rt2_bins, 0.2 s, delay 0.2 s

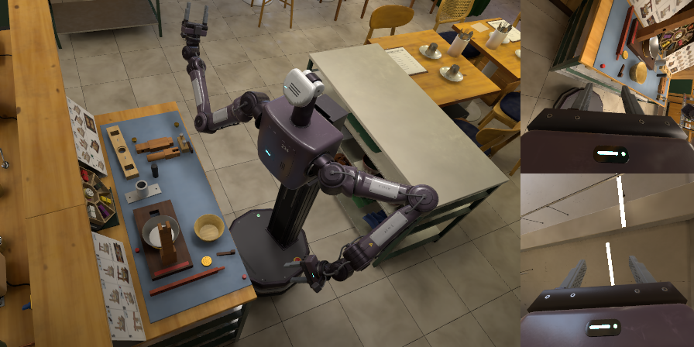R -7 -770 600, -35 -25 90, 93 -20 31, 78. L 311 348 208, 42 -58 -70, 0 -77 64, 52. Base. Camera 867 583 1490, -46 -41 -79, -77 62 13

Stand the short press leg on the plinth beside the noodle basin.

0 112 121 88 141 89 117 75 127 129 129 128 128 128 135 128 128 128
